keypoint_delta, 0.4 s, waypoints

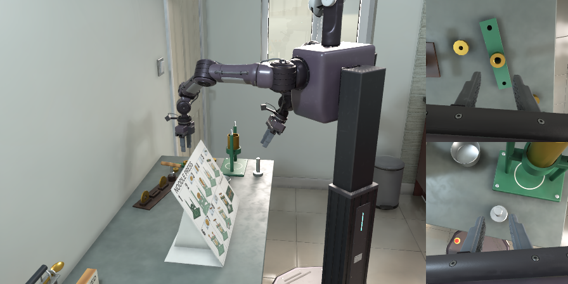R 213 650 1678, -48 87 -4, -9 0 100, 34. L -152 706 1795, 1 100 0, 44 0 90, 46. Base. Camera 809, -1 36 93, 100 3 0

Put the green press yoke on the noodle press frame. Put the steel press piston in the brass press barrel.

R500500499501500501501499501 L497507503495500502498499501 B500500500
